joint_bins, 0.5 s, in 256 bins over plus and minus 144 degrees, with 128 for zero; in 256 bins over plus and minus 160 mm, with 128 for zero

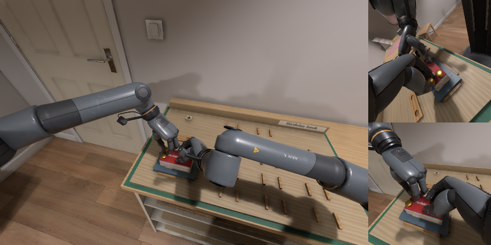R joints 43 54 -53 131 -152 67 -71, 457 25 93, 14 60 -79, 97 -23 0, 14, tips 17 32 124, 25 62 124, 6 62 124, -13 40 66. L joints 65 59 -62 105 117 -72 -65, 492 81 87, 0 -1 -100, 46 89 -1, 11, tips 15 -32 124, 25 -60 125, 6 -58 124, -13 -41 59. Torso joints 618. Base. Camera 133 3 558, 73 2 -68, 3 -100 0

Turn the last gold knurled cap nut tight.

128 128 128 128 128 128 128 40 128 128 128 128 128 128 128 128 128 128 128 128 128 127 128 127 128 127 127 0 127 133 130 128 125 129 128 126 129 128 127 127 128 128 128 128
